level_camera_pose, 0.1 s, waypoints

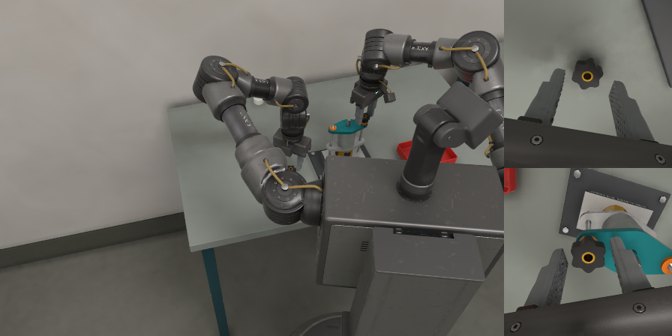R 311 974 1077, 0 100 0, -75 0 -66, 46. L 86 1124 1025, 0 100 0, 88 0 -48, 48. Base. Camera 1172, -3 74 67, 100 4 0
R578744519500600500425500434046 L522781506500600500588500452048 B500500500

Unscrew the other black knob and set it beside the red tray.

R578744519500600500404500472023
